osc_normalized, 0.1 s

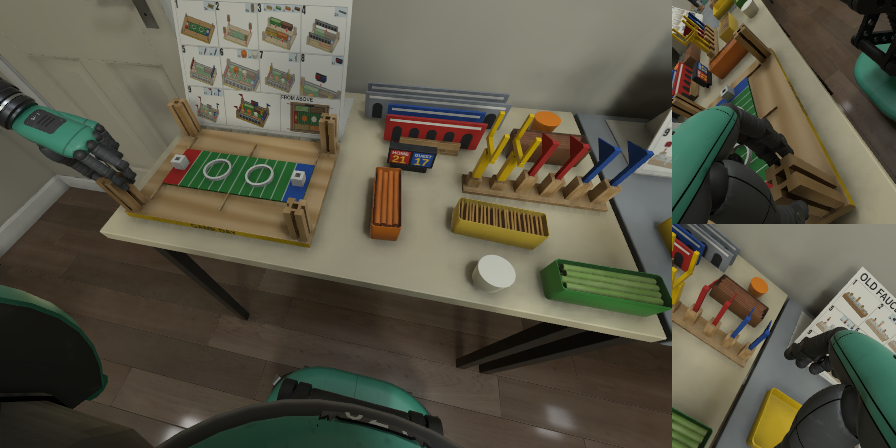R 402 -412 285, 0 0 -100, 100 2 0, 96, tips 15 -12 123, 21 106 124, 4 106 125, -13 107 122, -28 104 102. L 386 518 96, 5 -8 -100, 1 100 -8, 39, tips 14 -21 124, 21 -76 127, 3 -76 129, -10 -40 66, -21 -39 60. Base. Head 13 48. Camera 139 18 460, 53 15 -83, 22 -97 -3

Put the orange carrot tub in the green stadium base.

[0.000, 0.000, 0.000, 0.000, 0.000, 0.000, -1.00, 0.000, 0.000, 0.000, 0.000, 0.000, 0.000, 0.000, 0.000, 0.000, 0.000, 0.000, 0.000, 0.000, 0.000, 0.000, 0.000, 0.004, 0.071, 0.000, 0.000, 0.000, -0.17, 0.001, -0.007, 0.000, 0.000, 0.000, 0.000, 0.009, 0.005, 0.000, 0.000, 0.000, 0.000, 0.000, 0.000, 0.000, 0.000, 0.000, 0.000, 0.000, 0.000]
